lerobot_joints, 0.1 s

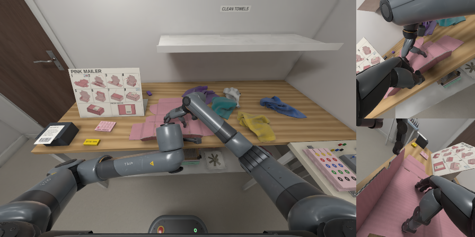R joints 44 18 -34 79 66 -74 -42, 605 16 17, 2 3 -100, 11 99 3, 96, tips 17 -10 121, 29 106 123, 6 107 125, -18 107 121. L joints 37 34 -63 133 12 -107 83, 437 15 90, 1 0 -100, -100 -8 -1, 0, tips 39 -61 103, 25 -44 65, 6 -40 65, -18 -107 121. Torso joints 607. Base. Head 0 46. Camera 127 -1 564, 70 0 -72, 0 -100 0
{"right_j1.pos": 44.4, "right_j2.pos": 18.5, "right_j3.pos": -34.4, "right_j4.pos": 79.0, "right_j5.pos": 65.7, "right_j6.pos": -74.3, "right_j7.pos": -42.1, "right_grip.pos": 100, "right_thumb_x.pos": 17.5, "right_thumb_y.pos": -10.0, "right_thumb_z.pos": 121.5, "right_index_x.pos": 29.1, "right_index_y.pos": 105.8, "right_index_z.pos": 123.2, "right_middle_x.pos": 5.6, "right_middle_y.pos": 107.1, "right_middle_z.pos": 124.7, "right_ring_x.pos": -18.0, "right_ring_y.pos": 106.9, "right_ring_z.pos": 121.2, "left_j1.pos": 36.6, "left_j2.pos": 34.2, "left_j3.pos": -62.7, "left_j4.pos": 132.7, "left_j5.pos": 11.7, "left_j6.pos": -106.6, "left_j7.pos": 83.1, "left_grip.pos": 0, "left_thumb_x.pos": 38.7, "left_thumb_y.pos": -61.1, "left_thumb_z.pos": 103.4, "left_index_x.pos": 24.9, "left_index_y.pos": -44.3, "left_index_z.pos": 64.7, "left_middle_x.pos": 5.6, "left_middle_y.pos": -39.6, "left_middle_z.pos": 65.4, "left_ring_x.pos": -18.0, "left_ring_y.pos": -106.7, "left_ring_z.pos": 121.1, "t1.pos": 607.1, "forward.pos": 0.0, "left.pos": 0.0, "turn_left.pos": 0.0, "pan.pos": 0.0, "tilt.pos": 45.9}

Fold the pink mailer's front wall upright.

{"right_j1.pos": 45.3, "right_j2.pos": 18.2, "right_j3.pos": -35.0, "right_j4.pos": 77.5, "right_j5.pos": 65.5, "right_j6.pos": -75.2, "right_j7.pos": -41.7, "right_grip.pos": 98, "right_thumb_x.pos": 16.5, "right_thumb_y.pos": -3.5, "right_thumb_z.pos": 123.9, "right_index_x.pos": 28.6, "right_index_y.pos": 101.9, "right_index_z.pos": 124.2, "right_middle_x.pos": 5.6, "right_middle_y.pos": 104.3, "right_middle_z.pos": 125.7, "right_ring_x.pos": -18.0, "right_ring_y.pos": 105.4, "right_ring_z.pos": 121.2, "left_j1.pos": 36.5, "left_j2.pos": 34.4, "left_j3.pos": -61.8, "left_j4.pos": 132.6, "left_j5.pos": 12.9, "left_j6.pos": -105.6, "left_j7.pos": 82.3, "left_grip.pos": 0, "left_thumb_x.pos": 37.8, "left_thumb_y.pos": -65.4, "left_thumb_z.pos": 101.1, "left_index_x.pos": 24.6, "left_index_y.pos": -41.5, "left_index_z.pos": 64.7, "left_middle_x.pos": 5.6, "left_middle_y.pos": -39.6, "left_middle_z.pos": 65.3, "left_ring_x.pos": -17.5, "left_ring_y.pos": -106.6, "left_ring_z.pos": 121.0, "t1.pos": 606.5, "forward.pos": 0.0, "left.pos": 0.0, "turn_left.pos": 0.0, "pan.pos": -0.1, "tilt.pos": 45.9}
